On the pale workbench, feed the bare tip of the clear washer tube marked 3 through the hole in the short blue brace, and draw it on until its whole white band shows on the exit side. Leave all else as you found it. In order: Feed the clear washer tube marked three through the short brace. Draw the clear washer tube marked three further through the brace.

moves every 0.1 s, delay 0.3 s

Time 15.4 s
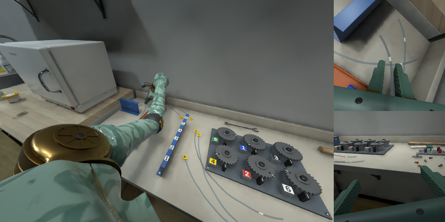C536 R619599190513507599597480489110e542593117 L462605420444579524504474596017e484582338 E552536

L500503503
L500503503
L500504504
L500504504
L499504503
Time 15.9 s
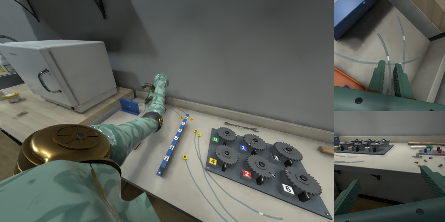C536 R619599190513507599597480489110e542593117 L462607421444579524504474596017e483581339 E552536

L499504502
L499504502
L500504503
L500504502
L500504502
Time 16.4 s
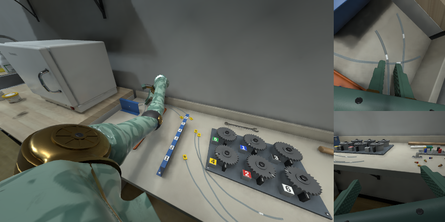C536 R619599190513507599597480489110e542593117 L462609423444579524504474596017e483580340 E552536

L500505501
L500505501
L500505501
L500505502
L500500500
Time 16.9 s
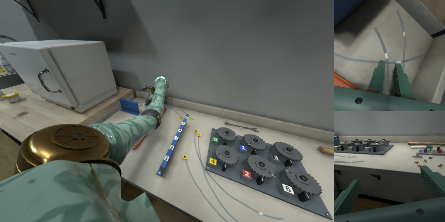C536 R619599190513507599597480489110e542593117 L462611424444579524504474596017e482579340 E552536

hold
hold
hold
hold
hold
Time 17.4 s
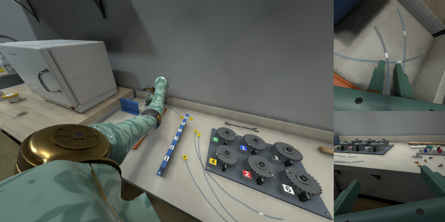C536 R619599190513507599597480489110e542593117 L462612424444579524504474597018e482579340 E552536

L500500500500500500483
hold
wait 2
L500500500
hold
hold
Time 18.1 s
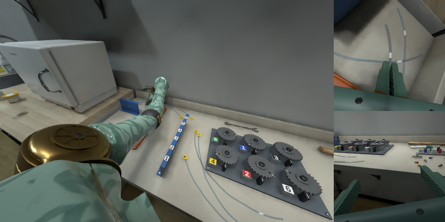C536 R619599190513507599597480489110e542593117 L462612424444579524504474596003e482579340 E552536

L499500500
L499496499
L500488498501500502500
L501477496502501504500
L502467494502501505500
L504459493501501506500
L508456493501502506500
L512456492500503506500
